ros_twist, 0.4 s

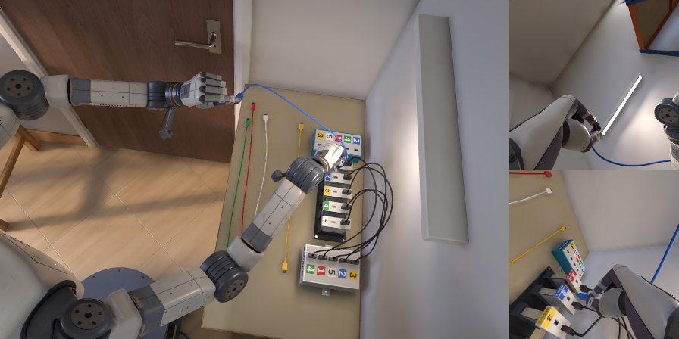R 745 -492 977, 25 -57 -79, 93 36 3, 0, tips 16 42 125, 16 52 126, 6 45 63, -10 43 56, -22 42 51. L 661 -197 1203, 47 -88 -8, 27 23 -93, 0, tips 14 -38 124, 17 -56 126, 7 -45 62, -10 -43 56, -22 -42 51. Base. Camera 207 -480 2000, 37 17 -91, 50 -86 4

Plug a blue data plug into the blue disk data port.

right_twist: {linear: {x: 0.007, y: -0.021, z: -0.038}, angular: {x: 0.00, y: 0.00, z: 0.00}}
right_gripper: {position: 0.000}
right_thumb: {thumb_x: -0.004, thumb_y: -0.017, thumb_z: 0.009}
right_index: {index_x: -0.005, index_y: 0.015, index_z: 0.008}
right_middle: {middle_x: 0.000, middle_y: 0.000, middle_z: 0.000}
right_ring: {ring_x: 0.000, ring_y: 0.000, ring_z: 0.000}
right_little: {little_x: 0.000, little_y: 0.000, little_z: 0.000}
left_twist: {linear: {x: 0.020, y: 0.007, z: -0.009}, angular: {x: 0.03, y: -0.04, z: 0.04}}
left_gripper: {position: 0.000}
left_thumb: {thumb_x: 0.000, thumb_y: 0.000, thumb_z: 0.000}
left_index: {index_x: 0.000, index_y: 0.000, index_z: 0.000}
left_middle: {middle_x: 0.000, middle_y: 0.000, middle_z: 0.000}
left_ring: {ring_x: 0.000, ring_y: 0.000, ring_z: 0.000}
left_little: {little_x: 0.000, little_y: 0.000, little_z: 0.000}
cmd_vel: {linear: {x: 0.000, y: 0.000}, angular: {z: 0.000}}
